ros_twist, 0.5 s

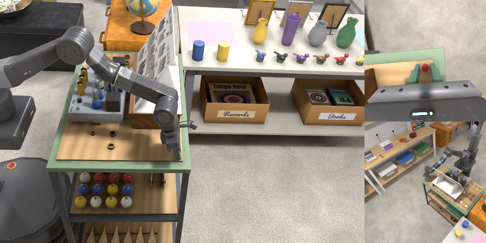R 800 -196 26, 26 1 -97, 1 -100 0, 28. Base. Camera 713 -1134 1068, 7 73 -68, 100 -3 7

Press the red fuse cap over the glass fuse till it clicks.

twist: {linear: {x: -0.003, y: 0.000, z: 0.009}, angular: {x: 0.00, y: 0.00, z: 0.00}}
gripper: {position: 0.007}
cmd_vel: {linear: {x: 0.000, y: 0.000}, angular: {z: 0.000}}
